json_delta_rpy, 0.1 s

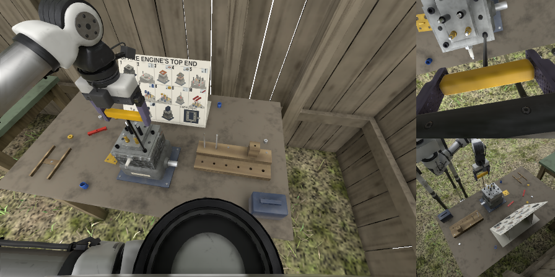R 559 209 346, -1 -2 -100, -18 -98 2, 99. Base. Head 0 54. Camera 243 0 693, 59 0 -81, 0 -100 0

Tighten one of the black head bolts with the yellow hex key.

{"arm": {"grip": 0.81}}
